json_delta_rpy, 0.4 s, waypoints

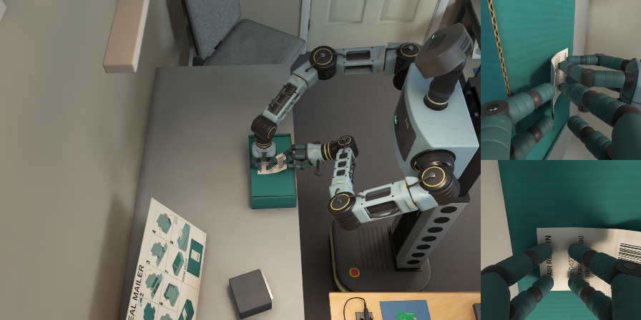R 549 -66 896, 1 0 -100, -100 -4 -1, 14, tips 19 -15 132, 19 15 131, -19 15 131, -19 -15 132. L 457 -67 919, 91 -7 -40, 41 2 91, 11, tips 19 14 131, 19 -13 131, -19 -15 131, -19 15 131. Base. Camera 549 916 2409, 5 -55 -83, -100 -2 -5

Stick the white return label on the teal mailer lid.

{"right": {"position": {"x": -0.7, "y": 0.0, "z": -8.9}, "rotation": {"roll": 0.4, "pitch": 0.7, "yaw": -0.6}, "grip": 0.16, "thumb": {"thumb_x": 0.0, "thumb_y": -4.8, "thumb_z": 1.9}, "index": {"index_x": 0.0, "index_y": 0.4, "index_z": 0.3}, "middle": {"middle_x": 0.0, "middle_y": -0.4, "middle_z": 0.1}, "ring": {"ring_x": 0.0, "ring_y": -5.8, "ring_z": 0.9}}, "left": {"position": {"x": -8.0, "y": -0.1, "z": 0.0}, "rotation": {"roll": 0.1, "pitch": -0.6, "yaw": 0.0}, "thumb": {"thumb_x": 0.0, "thumb_y": -0.2, "thumb_z": -0.1}, "index": {"index_x": 0.0, "index_y": -1.1, "index_z": 0.1}, "middle": {"middle_x": 0.0, "middle_y": -0.6, "middle_z": 0.0}, "ring": {"ring_x": 0.0, "ring_y": 0.3, "ring_z": 0.0}}, "base": {"forward": 0.3, "left": -0.1, "turn_left": 0.0}}
